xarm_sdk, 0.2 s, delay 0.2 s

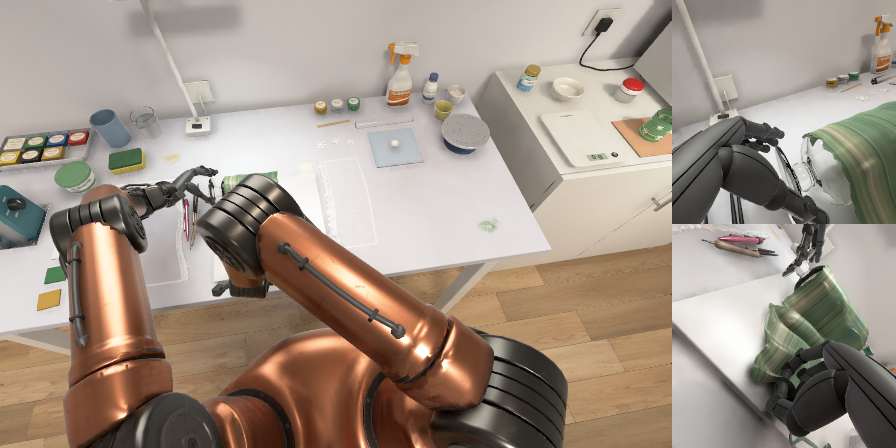R 428 131 754, 6 -1 -100, 100 1 6, 0, tips 16 35 88, 18 47 90, 5 38 53, -8 36 47. L 648 236 818, 7 -67 -74, -99 5 -15, 81, tips 13 10 103, 18 -89 104, 3 -89 105, -11 -90 102. Camera 47 -11 1559, 50 -8 -86, -16 -99 0
right.set_servo_cartesian([428.0, 131.3, 753.5, 176.5, 0.5, 90.6])
right.set_gripper_position(0)
right.move_thumb(16.3, 35.4, 87.8)
right.move_index(17.5, 47.4, 90.4)
right.move_middle(5.2, 37.7, 52.8)
right.move_ring(-8.3, 35.8, 47.3)
left.set_servo_cartesian([648.1, 236.4, 818.1, -168.8, -41.4, -100.6])
left.set_gripper_position(850)
left.move_thumb(12.6, 10.3, 103.3)
left.move_index(17.7, -89.0, 104.3)
left.move_middle(3.4, -89.5, 105.3)
left.move_ring(-10.6, -90.1, 102.1)

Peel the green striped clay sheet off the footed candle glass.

right.set_servo_cartesian([437.5, 132.3, 800.1, 172.4, -4.7, 88.4])
right.set_gripper_position(3)
right.move_thumb(16.3, 42.4, 84.8)
right.move_index(17.5, 36.1, 84.7)
right.move_middle(5.2, 36.9, 53.3)
right.move_ring(-8.2, 35.0, 47.9)
left.set_servo_cartesian([648.1, 236.6, 817.9, -168.8, -41.4, -100.6])
